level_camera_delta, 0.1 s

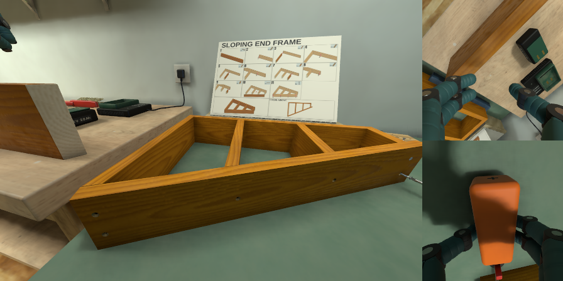R 469 203 94, -21 96 17, -96 -17 -22, 35, tips 0 -24 143, 12 28 147, -12 29 147. L -353 -59 283, -1 94 35, -49 -31 81, 44, tips 0 31 145, 12 -30 147, -12 -30 147. Base. Head 0 25. Camera 233, 0 42 91, 100 0 0

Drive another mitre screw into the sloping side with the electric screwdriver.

R498497511502500500486t500532485i500469488m500469488 L499501501500500500499t500500500i500500500m500500500 B500500500
